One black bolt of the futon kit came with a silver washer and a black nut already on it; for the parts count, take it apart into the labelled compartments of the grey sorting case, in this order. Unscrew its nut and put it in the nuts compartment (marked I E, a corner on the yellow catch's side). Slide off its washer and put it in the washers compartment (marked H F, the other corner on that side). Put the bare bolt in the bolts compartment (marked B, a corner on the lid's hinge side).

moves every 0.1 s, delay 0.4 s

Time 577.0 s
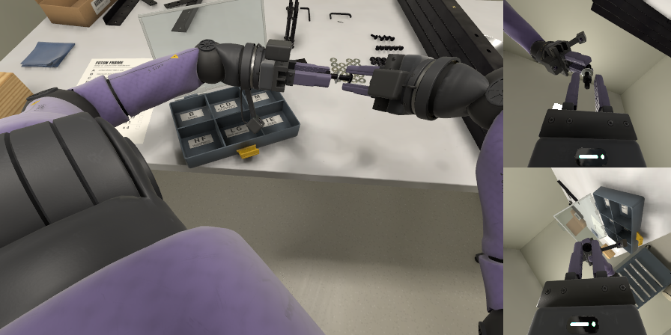C557 R539560330447543573490582444014e560559242 L532560330598501482518496598023e441560303

L499499498555500490500
L500499498555500490500
L500499499556501490500
L500499499556501490500
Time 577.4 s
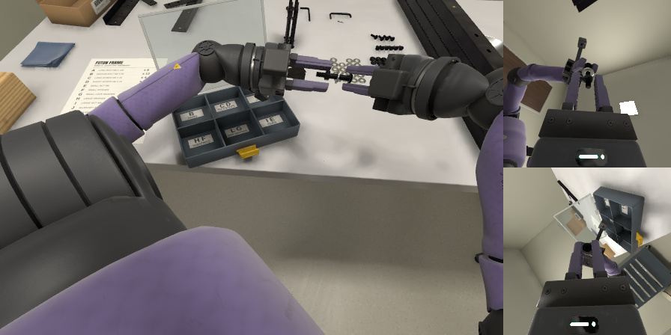C557 R539560330447543573490582444014e560559242 L532560330598501482513428568023e445568299

L500499498556500489500
L500499498556500489500
L499499498556501490500
L499499498555501490500
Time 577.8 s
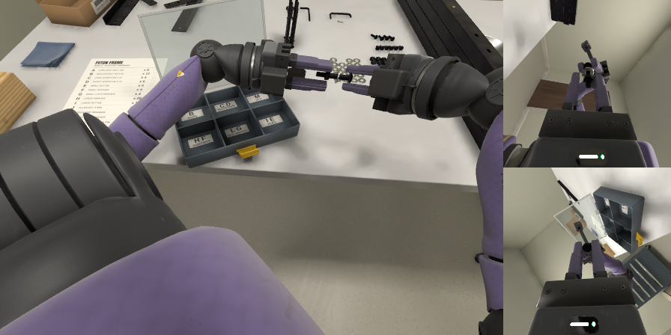C557 R539560330447543573490582444014e560559242 L532560330598501482497402479023e450574297

L500499498556501489500
L500499498556501489500
L500499499556500490500e515507498
L500499499556500490500
